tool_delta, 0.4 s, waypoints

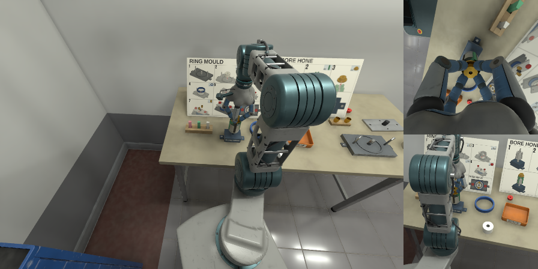R 153 502 527, 0 100 0, 37 0 93, 25, tips 0 -22 157, 22 0 157, 0 22 157, -22 0 157. Camera 653, 0 77 64, 100 0 0

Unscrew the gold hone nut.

R499500500500501395485t500522487i467500478m500467478r533500478
